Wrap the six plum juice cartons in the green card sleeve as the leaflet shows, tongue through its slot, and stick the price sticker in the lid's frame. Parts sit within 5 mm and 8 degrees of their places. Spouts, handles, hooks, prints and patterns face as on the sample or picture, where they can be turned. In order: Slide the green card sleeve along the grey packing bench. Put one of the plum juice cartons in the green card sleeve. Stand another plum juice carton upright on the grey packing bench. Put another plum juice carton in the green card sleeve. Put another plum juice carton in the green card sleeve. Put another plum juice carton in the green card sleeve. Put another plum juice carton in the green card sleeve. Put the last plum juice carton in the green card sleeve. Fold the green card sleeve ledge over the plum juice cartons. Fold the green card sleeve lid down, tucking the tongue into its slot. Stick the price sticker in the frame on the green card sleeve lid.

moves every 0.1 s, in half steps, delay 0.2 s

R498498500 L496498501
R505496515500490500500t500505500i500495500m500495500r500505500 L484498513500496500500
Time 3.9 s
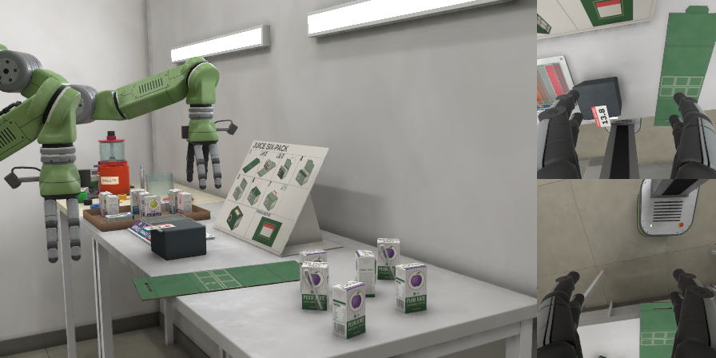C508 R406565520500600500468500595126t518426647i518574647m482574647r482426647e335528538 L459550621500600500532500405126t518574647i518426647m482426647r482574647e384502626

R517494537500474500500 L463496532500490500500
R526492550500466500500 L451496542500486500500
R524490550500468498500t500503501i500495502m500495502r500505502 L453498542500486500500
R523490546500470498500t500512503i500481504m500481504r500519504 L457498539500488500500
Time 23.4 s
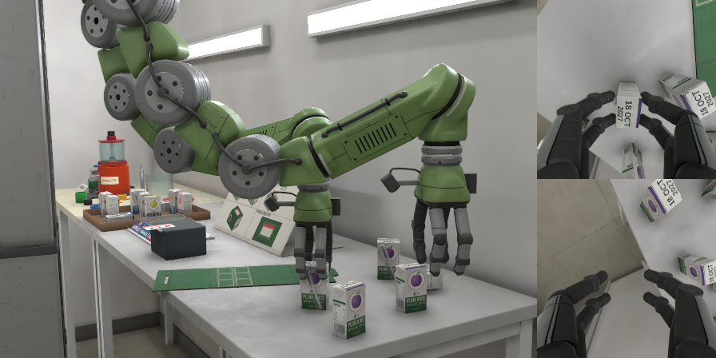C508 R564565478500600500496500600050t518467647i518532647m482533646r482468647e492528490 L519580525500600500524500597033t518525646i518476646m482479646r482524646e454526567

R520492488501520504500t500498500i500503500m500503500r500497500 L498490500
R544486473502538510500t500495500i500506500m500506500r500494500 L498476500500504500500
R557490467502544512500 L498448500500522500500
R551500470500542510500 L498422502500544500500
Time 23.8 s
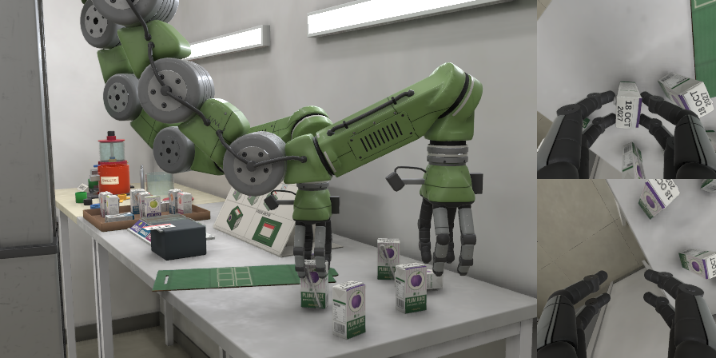C508 R567564476498600501506499600052t518466647i518534647m482534646r482466647e494527490 L519579525501600500525500597033t518525646i518476646m482479646r482524646e454526567

R531500482499526506500 L497404505500564500500
R507496495500510500500 L494400509500576502500
L487414519500582502500
Re498504500 L482432532500582500500e491446516
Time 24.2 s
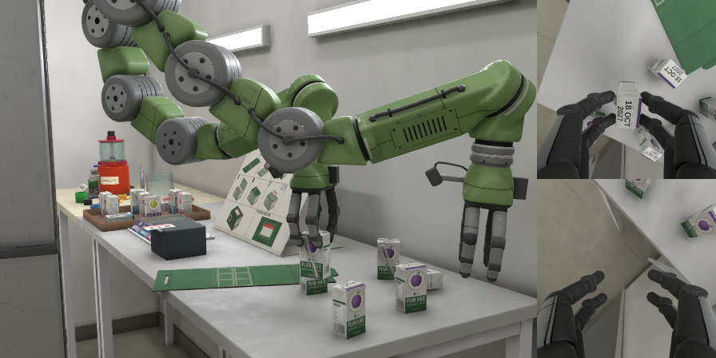C508 R576564471490599503529500596060t518462647i518538647m482538646r482462647e507517485 L520563525501600500557500582033t518525646i518476646m482479646r482524646e455522566

Re502502498 L478456547500582500500e477452527
Re504500499 L476472556500582500500e470458534
L475484560502582502500
L475484562502582500500
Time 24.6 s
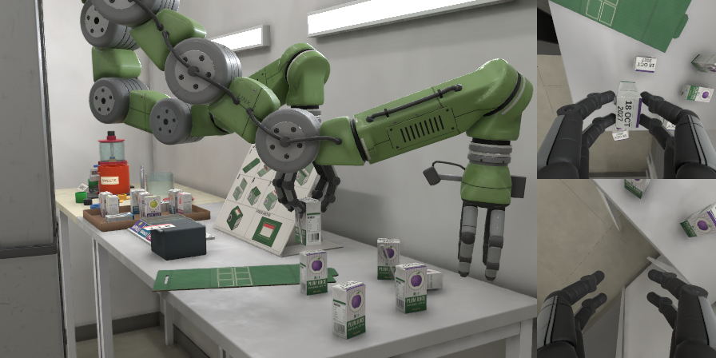C508 R576564471492600503529499596060t518462647i518538646m482538646r482462647e507517485 L516551533500600499593500536033t518525646i518476646m482479646r482524646e453512570

L473484562500580500500
L473484560500578500500
L477486551502566500500e478490523
L483490538502550500500e488500512
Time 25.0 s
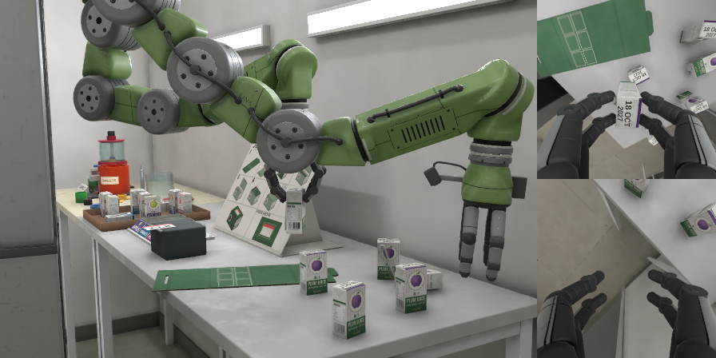C508 R576564471492600503529500596060t518462647i518538646m482538646r482462647e507517485 L511548546500600499597500477033t518525646i518476646m482479646r482524646e445507578

L490494520502528502500e497502505
L495496507500510502500
hold
hold
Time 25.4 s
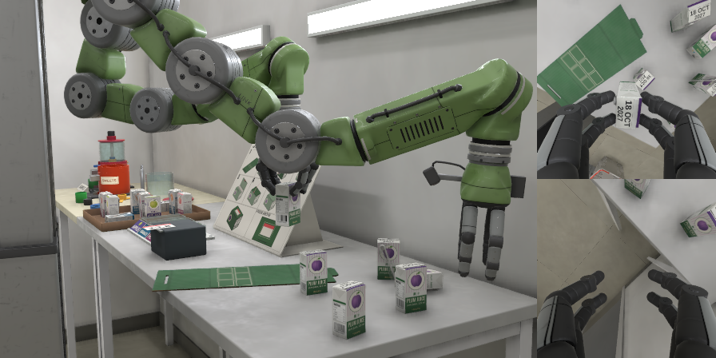C508 R576564471492600503529500596060t518462647i518538646m482538646r482462647e507518485 L508546553500600500586500449033t518525646i518476646m482479646r482524646e440506582

hold
hold
R494496503
R494496503
hold
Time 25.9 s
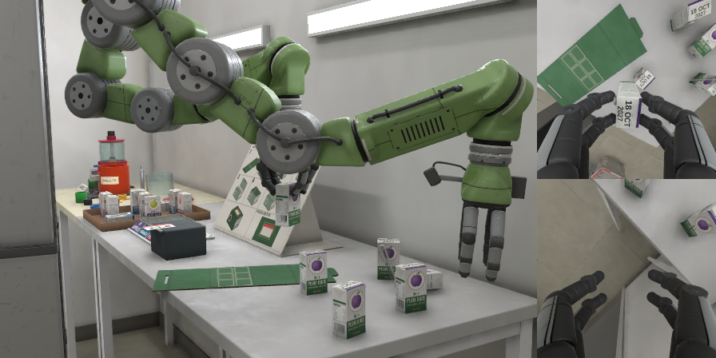C508 R576564471492600503529500596060t518462647i518538646m482538646r482462647e507518485 L508546552499600500586500449033t518525646i518476646m482479646r482524646e440506581

hold
hold
B499498507
B497495519
B495491533
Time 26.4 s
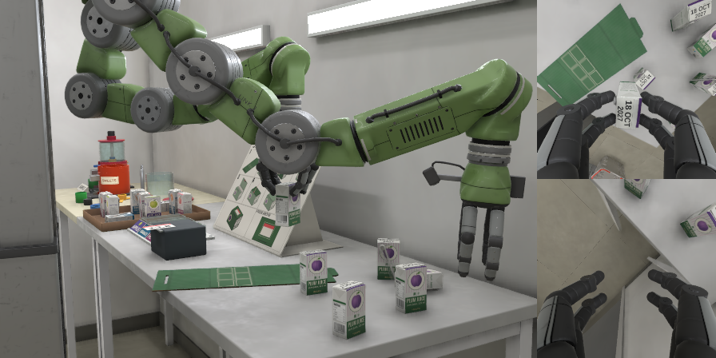C508 R576564471492600503529500596060t518462647i518538646m482538646r482462647e507518485 L508546552499600500586500449033t518525646i518476646m482479646r482524646e440506581

B493488544
B491485555
B490483564
B489481571
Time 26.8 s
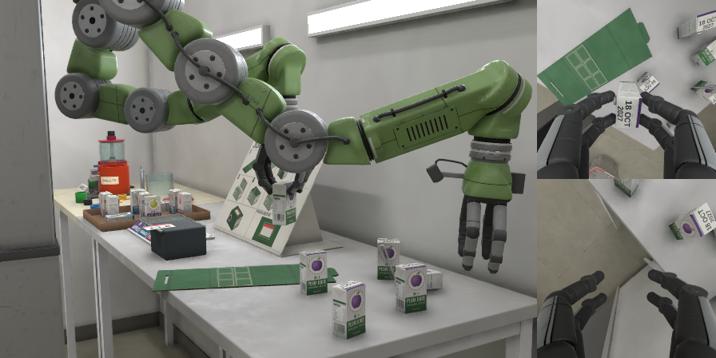C508 R580564482491600502521500598060t518462647i518538646m482538646r482462647e510518490 L506546557499600500590500456033t518525646i518476646m482479646r482524646e436506580

B488480575
B488480577
B489480577
B489481573
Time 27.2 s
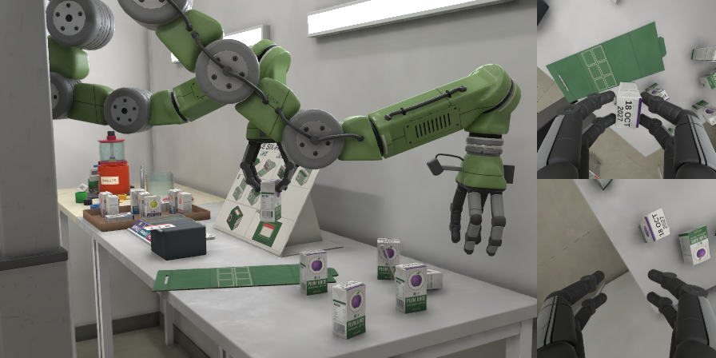C508 R586564508491600501501500600060t518462647i518538646m482538646r482462647e516518501 L499546566499600500597500475033t518525646i518476646m482479646r482524646e425506575

B490482567
B491484559
B492487549
B494491536
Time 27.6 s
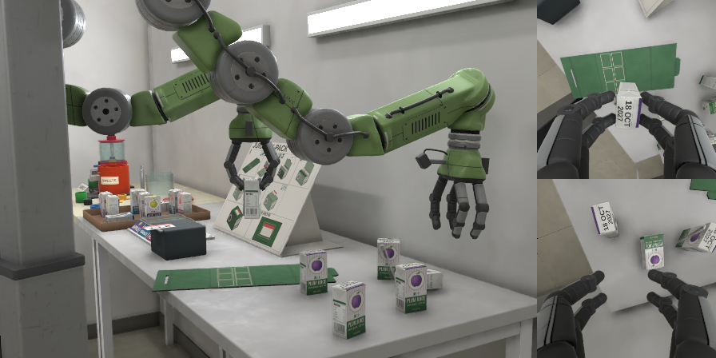C508 R587564534491600499481500598060t518462647i518538646m482538646r482462647e520518515 L490546574500600499600500495033t518525646i518476646m482479646r482524646e416506567

B496494524
hold
hold
hold
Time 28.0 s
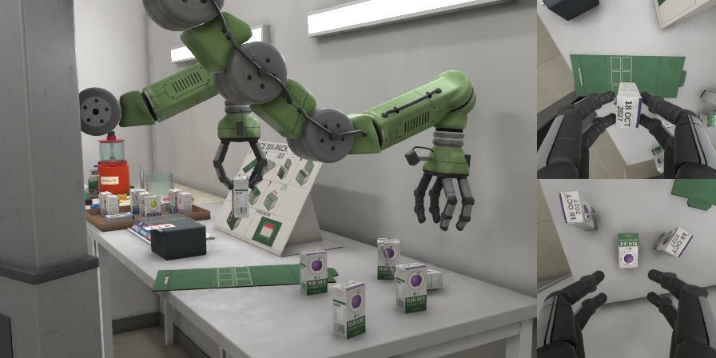C508 R585564552491600497468500595060t518462647i518538646m482538646r482462647e521518523 L483546578500600500600500509033t518525646i518476646m482479646r482524646e411506562

R499528496 L500528500 B500500501
R501552494 L502554498502502500500
R499542496500502500500 L502542498
hold
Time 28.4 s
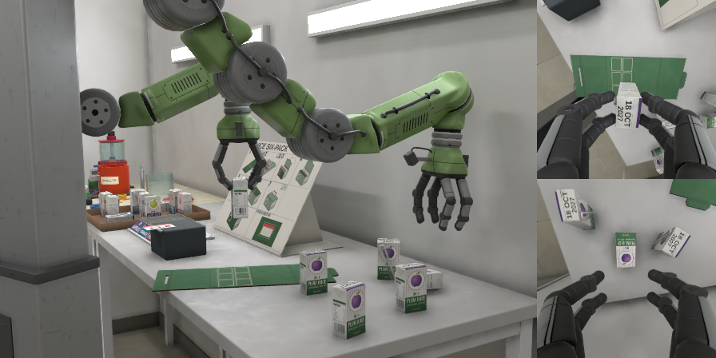C508 R585566553492600497468500595060t518462647i518538646m482538646r482462647e521518523 L483548579500600499600500509033t518525646i518476646m482479646r482524646e411508562

R496498499
hold
Li500506498m500505499
hold
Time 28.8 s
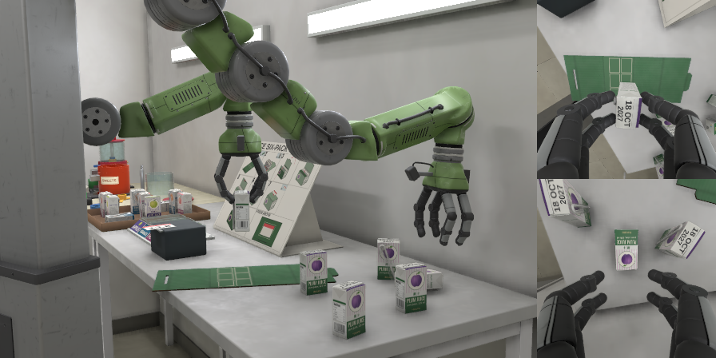C508 R586572552491600497468500595060t518462647i518538646m482538646r482462647e521519523 L484554579500600500600500508033t518525646i518476646m482479646r482524646e411511562

R498504498 L496508499500498500500
R498512498 L496522499500494500500t500495499i500507498m500506499r500493498
R498522498 L496538499500494498500
R496532499 L494552499500494498500
